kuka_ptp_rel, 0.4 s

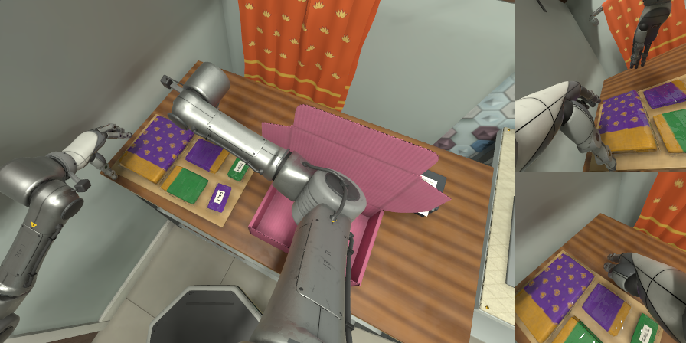R joints 47 30 -49 94 50 -75 82, 671 -40 135, -30 49 -82, 90 -15 -42, 38, tips 30 104 101, 28 151 109, 5 166 110, -19 156 105. L joints 9 18 -27 122 0 -70 32, 583 152 136, 25 -14 -96, -95 13 -27, 104, tips 9 10 133, 25 -112 135, 6 -113 135, -11 -113 131. Torso joints 798. Base. Camera 237 -262 729, 44 4 -90, 1 -100 -4

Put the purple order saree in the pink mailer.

R: PTP_REL {A1 10.48, A2 -9.77, A3 4.12, A4 -26.11, A5 19.73, A6 -0.95, A7 -14.35}
R: GRIP(38.1)
L: PTP_REL {A1 2.35, A2 -0.39, A3 0.73, A4 -6.93, A5 1.38, A6 4.42, A7 -0.58}
